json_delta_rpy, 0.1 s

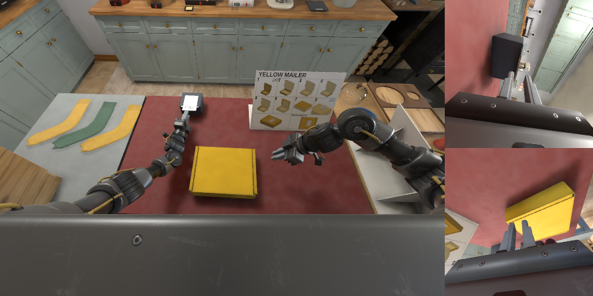R 428 -219 151, 15 47 -87, -95 33 1, 14. L 710 190 79, 99 -16 -4, 4 0 100, 22. Base. Head 0 60. Camera 116 0 754, 50 0 -87, 0 -100 0

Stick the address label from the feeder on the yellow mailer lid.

{"left": {"position": {"x": 0.3, "y": 0.0, "z": -0.4}, "rotation": {"roll": 0.0, "pitch": -0.1, "yaw": 0.2}}}
